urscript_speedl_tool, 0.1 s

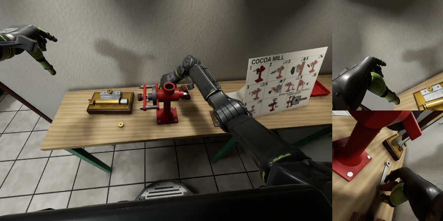R 8 549 530, -3 98 21, -99 0 -13, 33, tips 15 22 124, 24 71 125, 6 70 125, -10 40 65, -21 39 60. L -376 243 404, -5 89 46, 9 46 -88, 72, tips 15 13 123, 15 -106 124, 6 -43 74, -10 -40 66, -22 -39 59. Base. Head -5 54. Camera 585, 0 81 59, 100 0 0

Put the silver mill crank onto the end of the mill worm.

speedl(in_tool([0.016, 0.004, -0.002, 0.00, 0.00, 0.00]), a=5) # right
rq_move(166) # right
set_thumb([0.000, 0.000, 0.000]) # right
set_index([0.000, 0.000, 0.000]) # right
set_middle([0.000, 0.000, 0.000]) # right
set_ring([0.000, 0.000, 0.000]) # right
set_little([0.000, 0.000, 0.000]) # right
speedl(in_tool([0.000, 0.000, 0.000, 0.00, 0.00, 0.00]), a=5) # left
rq_move(63) # left
set_thumb([0.000, 0.000, 0.000]) # left
set_index([0.000, 0.000, 0.000]) # left
set_middle([0.000, 0.000, 0.000]) # left
set_ring([0.000, 0.000, 0.000]) # left
set_little([0.000, 0.000, 0.000]) # left
set_base([0.000, 0.000, 0.00])
set_head([0.00, 0.00])
